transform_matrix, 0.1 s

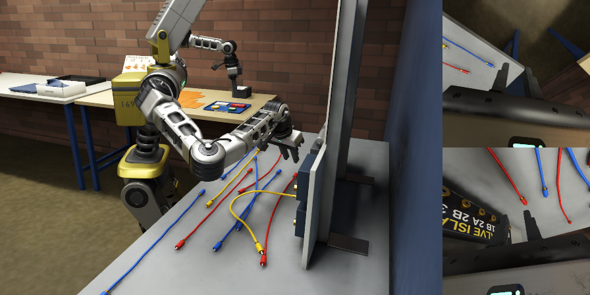R 483 -167 109, 34 36 -87, -72 69 1, 29. L 312 430 205, 14 0 -99, -1 100 0, 28. Base. Camera 264 -1227 569, -1 93 -37, 100 1 -1
right matrix: -0.603 -0.723 0.336 0.483 -0.627 0.691 0.360 -0.167 -0.492 0.006 -0.870 0.109; gripper: 0.029
left matrix: -0.991 -0.005 0.137 0.312 -0.005 1.000 0.002 0.430 -0.137 0.001 -0.991 0.205; gripper: 0.028
base: 0.000 0.000 0.000

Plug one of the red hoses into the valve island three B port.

right matrix: -0.495 -0.822 0.281 0.496 -0.711 0.569 0.413 -0.141 -0.500 0.005 -0.866 0.101
